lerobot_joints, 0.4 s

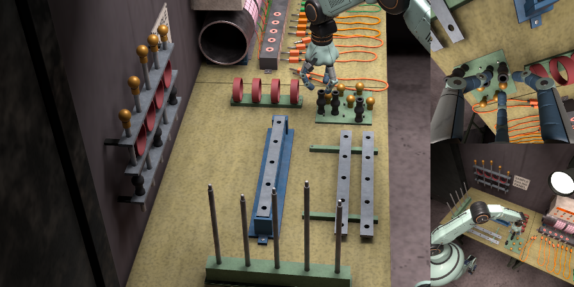R joints 47 49 74 6 52 0, 402 -455 112, 0 0 -100, 64 -77 0, 42, tips 0 -29 147, 25 14 147, -25 14 147. Torso joints 289. Base. Camera 322 1302 1319, 18 -76 -63, -98 -17 -8
{"j1.pos": 47.2, "j2.pos": 49.2, "j3.pos": 73.9, "j4.pos": 6.2, "j5.pos": 52.3, "j6.pos": -0.5, "grip.pos": 29, "thumb_x.pos": 0.0, "thumb_y.pos": -29.3, "thumb_z.pos": 146.8, "index_x.pos": 24.6, "index_y.pos": 14.2, "index_z.pos": 146.9, "middle_x.pos": -25.3, "middle_y.pos": 14.2, "middle_z.pos": 146.8, "t1.pos": 289.0, "forward.pos": 0.0, "left.pos": 0.0, "turn_left.pos": 0.0}

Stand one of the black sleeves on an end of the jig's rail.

{"j1.pos": 47.0, "j2.pos": 52.4, "j3.pos": 73.3, "j4.pos": 6.4, "j5.pos": 49.6, "j6.pos": -0.7, "grip.pos": 17, "thumb_x.pos": 0.0, "thumb_y.pos": -18.9, "thumb_z.pos": 146.8, "index_x.pos": 16.4, "index_y.pos": 9.4, "index_z.pos": 147.0, "middle_x.pos": -17.2, "middle_y.pos": 9.9, "middle_z.pos": 146.9, "t1.pos": 289.0, "forward.pos": -0.2, "left.pos": -0.1, "turn_left.pos": 0.0}
